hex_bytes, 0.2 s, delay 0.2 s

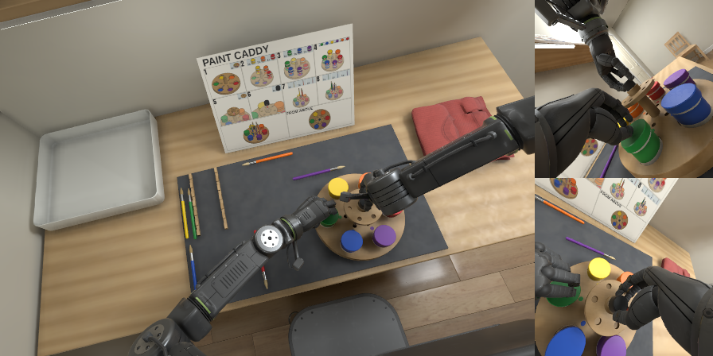R 171 761 258, -5 96 -26, 17 26 95, 20, tips 9 21 104, 22 53 105, 4 55 105, -9 34 49, -18 34 44. L 85 809 246, 47 82 33, -67 57 -47, 4, tips 12 -32 103, 20 -48 105, 5 -48 105, -8 -34 55, -18 -33 50. Base. Camera 894, -8 91 40, 100 9 0

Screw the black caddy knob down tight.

7FE8047FE80482784FEFD80980F7F28007EE7F28077E87F67FD8097F4800800800800800800800800800B04800800800800800800800800800800800800800800800800800800
